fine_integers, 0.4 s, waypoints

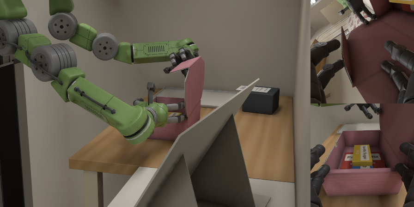R 534 -122 99, 1 100 -10, 100 -1 0, 113, tips 18 -65 147, 18 65 146, -18 64 146, -18 -64 146. L 560 102 172, 20 -97 -14, 51 22 -83, 66, tips 19 41 146, 18 -41 146, -18 -38 146, -18 40 147. Base. Camera 867 -1421 464, -25 93 -25, 97 26 0
53367,-12195,9868,-12839,-12773,-11680,11339,1805,-6458,14682,1842,6481,14619,-1842,6396,14601,-1842,-6441,14609,55971,10211,17159,3782,20205,-16609,6636,1862,4097,14634,1842,-4139,14647,-1842,-3763,14647,-1842,4040,14705,0,0,0

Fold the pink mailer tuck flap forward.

53134,-12090,8877,-12951,-12821,-11648,11224,1810,-6406,14682,1842,6440,14614,-1842,6498,14700,-1842,-6313,14688,56413,12404,21159,2094,21392,-17965,6743,1862,4084,14632,1842,-4159,14649,-1842,-3597,14611,-1842,4040,14688,-43,14,2
